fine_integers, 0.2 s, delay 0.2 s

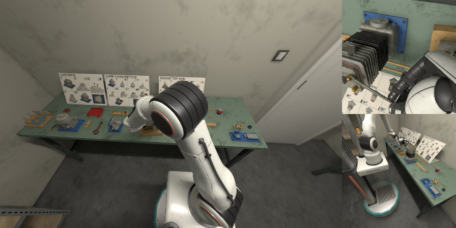R 577 221 1031, 86 -50 6, 5 -4 -100, 0, tips 21 54 177, 33 74 179, 9 75 179, -14 61 80, -31 59 73. Base. Head 3 49. Camera 18 163 1632, 65 3 -76, 5 -100 0
57691,22105,103113,-8919,15267,-16386,0,2104,5386,17719,3342,7428,17857,901,7483,17907,-1396,6063,8043,-3063,5860,7326,0,0,0,538,8635

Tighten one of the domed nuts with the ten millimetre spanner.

59294,21363,103127,-7854,16302,-17419,0,2199,6386,17423,3245,7013,17713,857,6931,17654,-1410,6087,7986,-3001,5865,7340,1,4,3,562,8636
